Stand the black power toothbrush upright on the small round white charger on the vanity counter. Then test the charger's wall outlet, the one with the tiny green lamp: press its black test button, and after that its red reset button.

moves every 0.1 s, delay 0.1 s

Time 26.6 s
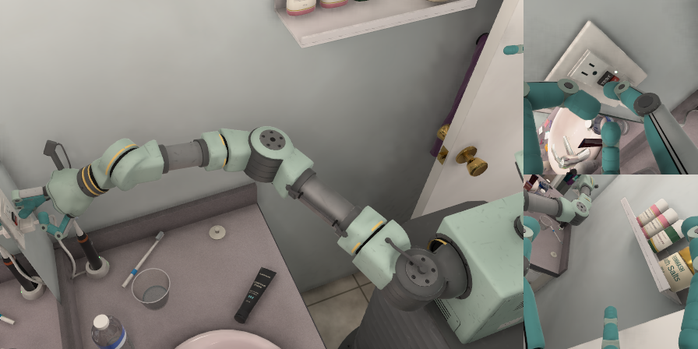C550 R626634438400507493491467594142t500418647i571541647m429541647e715686469 L386692383411544485493519598010t500500647i517490609m484491608e503683413

L495498496
L495498497
L495498497
L495498497
L501498499
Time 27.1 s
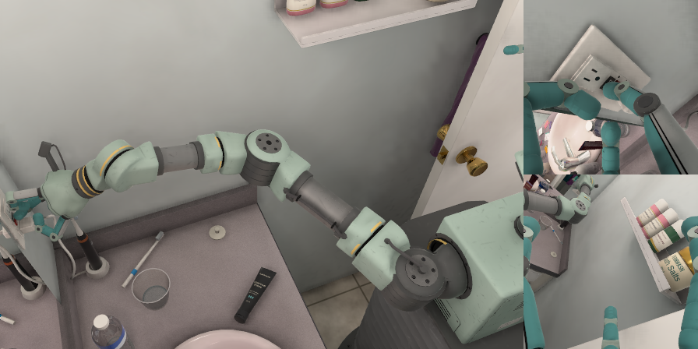C550 R627634438400507493491467594142t500418647i571541647m429541647e715686469 L384692383411544485493519598010t500499646i517490609m484491608e501683411

L502499498
hold
hold
Lt500501500
hold
hold
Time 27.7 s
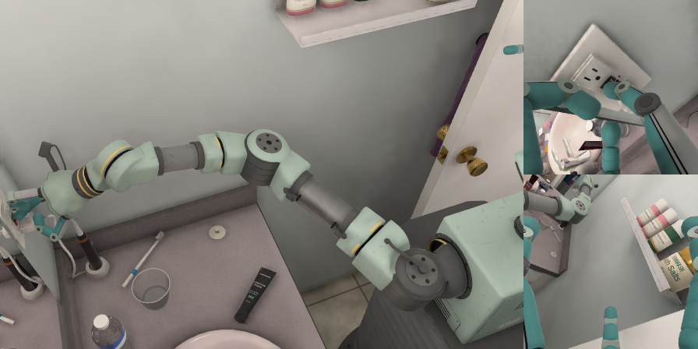C550 R626634438400507493491467594142t500418647i571541647m429541647e715686469 L385692383411544485493519598010t500500646i517490609m484491608e502684411

L505499500t500501501
L508499502
L509504502
L507509502
L505509500t500499499
L503506499
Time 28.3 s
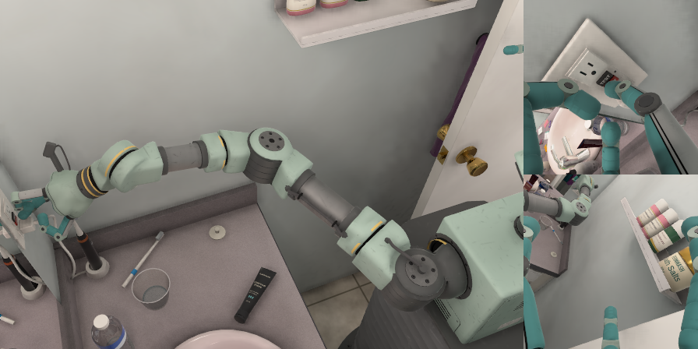C550 R626634438400507493491467594142t500418647i571541647m429541647e715686469 L387694384411544485493519598010t500501647i517490609m484491608e504685414

hold
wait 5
L501498500
hold
hold
hold
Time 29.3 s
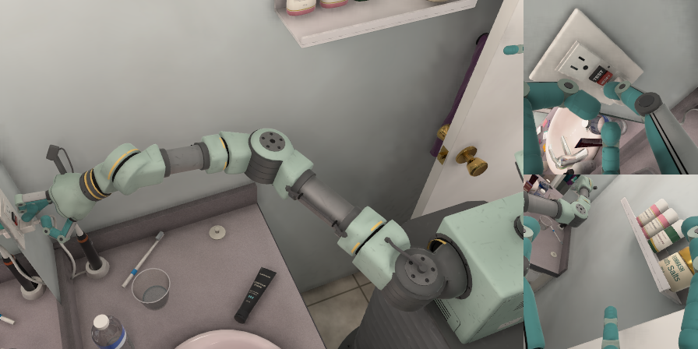C550 R626634438400507493491467594142t500418647i571541647m429541647e715686469 L387695384411544485493519598010t500500646i517490609m484491608e504685414

hold
L500499498
L498499498
L496499497
L495499497
L495499496
L495499496
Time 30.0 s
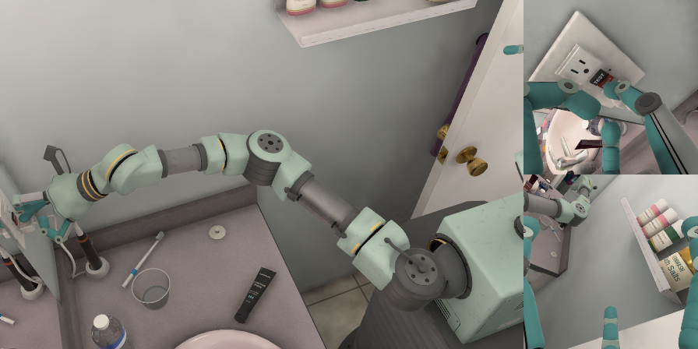C550 R626634438400507493491467594142t500418647i571541647m429541647e715686469 L385696383411544485493519598010t500500646i517490609m484491608e502686413

L495499497
L495498496
L494498496
L502499499t500501501
hold
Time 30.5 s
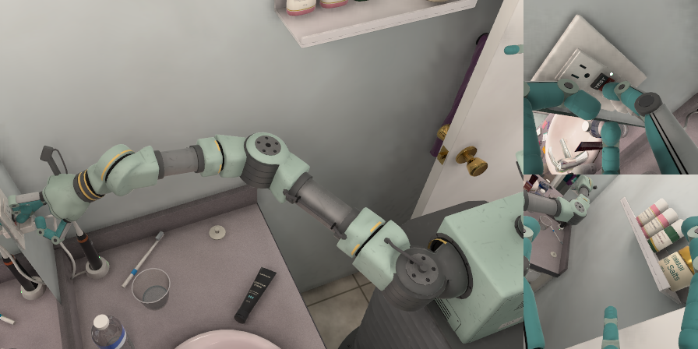C550 R627634438400507493491467594142t500418647i571541647m429541647e715686469 L384695383411544486493519598010t500499646i517490609m484491608e501686411

Lt500502502
hold
hold
hold
L505499499
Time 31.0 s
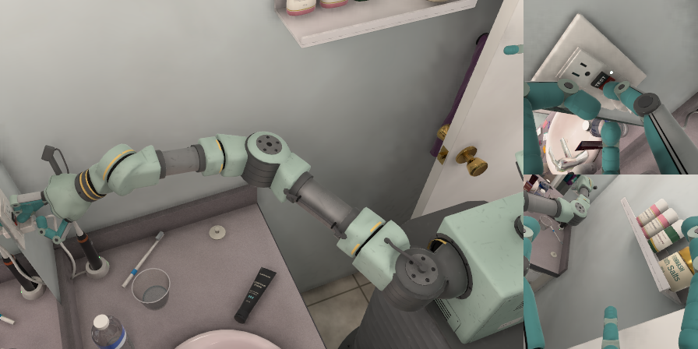C550 R626634438400507493491467594142t500418647i571541647m429541647e715686469 L385695383411544485493519598010t500500647i517490609m484491608e502686412

L511499502
L520497505
L528494510
L536491512t500499499
L540490514
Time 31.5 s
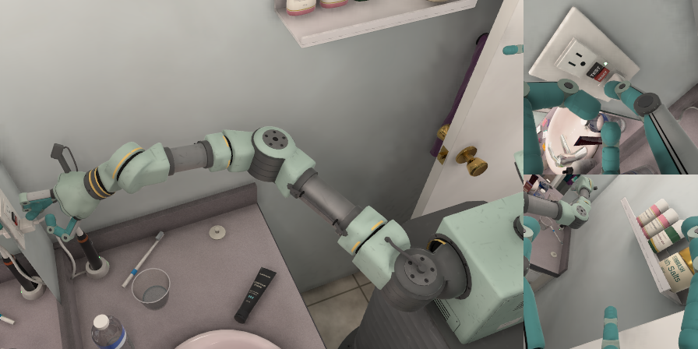C550 R626634438401507493491467594142t500418647i571541647m429541647e715686469 L391695386411544485493519598010t500501647i517490609m484491608e507685418

L539490513
L534492511e527494521
L525493508
L517495505
L510497502
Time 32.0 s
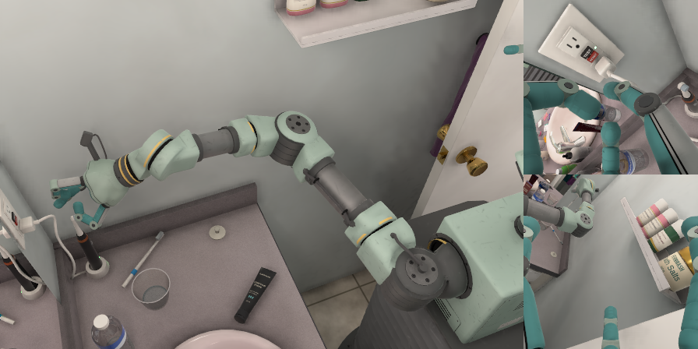C550 R626634438400507493491467594142t500418647i571541647m429541647e715686469 L403692390411544485493519598010t500500646i517490609m484491608e517683426

hold
hold
hold
L501499499
hold
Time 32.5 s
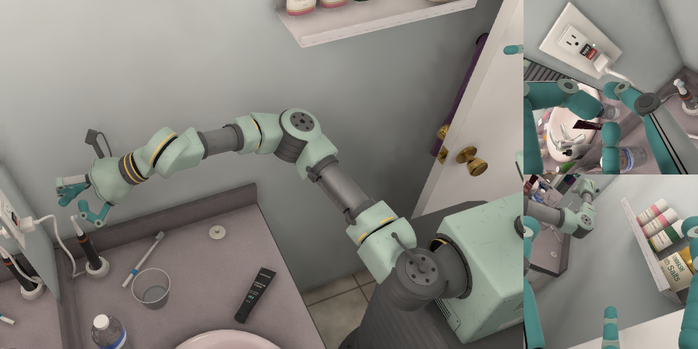C550 R626634438400507493491467594142t500418647i571541647m429541647e715686469 L404692391411544485493519598010t500500646i517490609m484491608e518683426

Lt500501500
Lt500512505i503498511m497498511
Lt500533509i517490531m482490531
Lt500562505i540477537m460477537
Lt500566496i548473525m452472525
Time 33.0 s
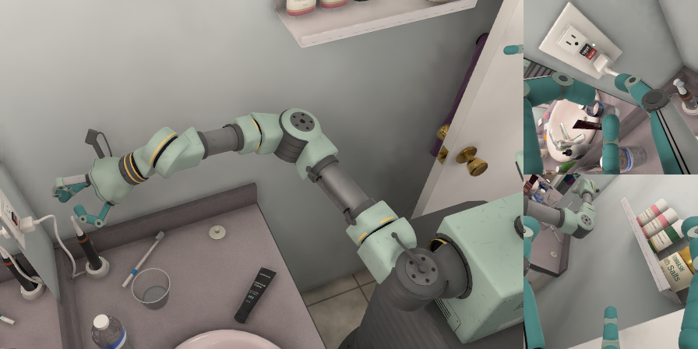C550 R626634438400507493491467594142t500418647i571541647m429541647e715686469 L404692391411544485493519598082t500547655i543475645m457475645e519683426

Li534481508m466480508
Lt500523492i518489498m482489499
Lt500508496i507496498m492496498
hold
hold
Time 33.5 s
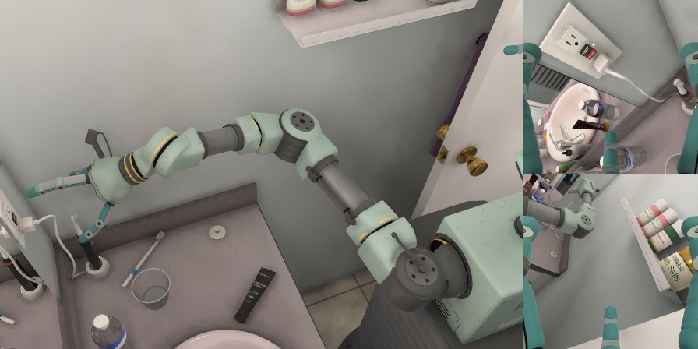C550 R626634438400507493491467594142t500418647i571541647m429541647e715686469 L404692391411544485493519598142t500581646i570459647m430460647e519683426

Lt500501500
hold
hold
hold
hold
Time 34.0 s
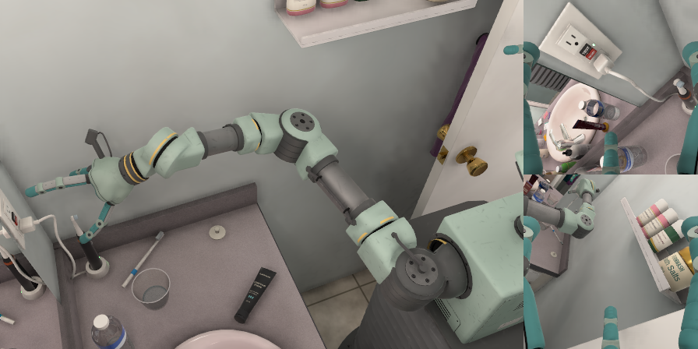C550 R626634438400507493491467594142t500418647i571541647m429541647e715686469 L404692391411544485493519598142t500582646i571459646m429460646e518683426

hold
hold
hold
hold
hold
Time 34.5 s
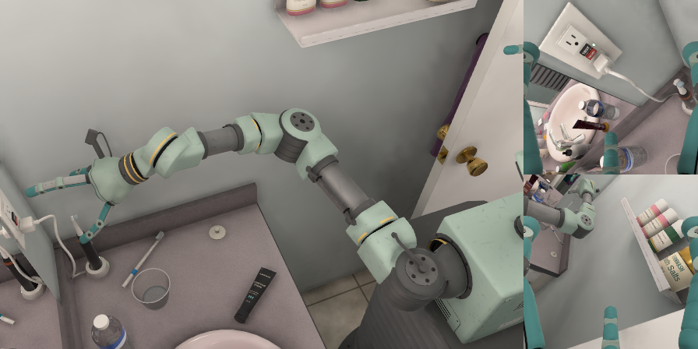C550 R626634438400507493491467594142t500418647i571541647m429541647e715686469 L404692391411544485493519598142t500582646i571459646m429460646e518683426

hold
hold
hold
hold
hold
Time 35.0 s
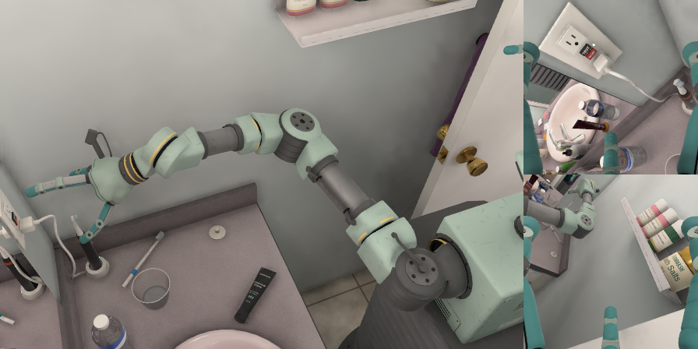C550 R626634438400507493491467594142t500418647i571541647m429541647e715686469 L404692391411544485493519598142t500582646i571459646m429460646e518683426

done
